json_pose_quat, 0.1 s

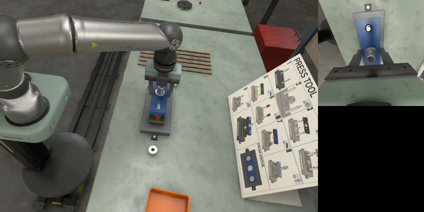R 570 28 116, 0 0 -100, 100 0 0, 56. Base. Camera 558 -448 649, 2 61 -79, 99 9 9
{"arm": {"position": [0.570, 0.028, 0.116], "rotation": [0.001, -0.707, -0.707, 0.001], "gripper": 0.056}, "base": [0.000, 0.000, 0.000]}

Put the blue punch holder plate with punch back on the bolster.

{"arm": {"position": [0.569, 0.028, 0.114], "rotation": [0.001, -0.707, -0.707, 0.000], "gripper": 0.073}}
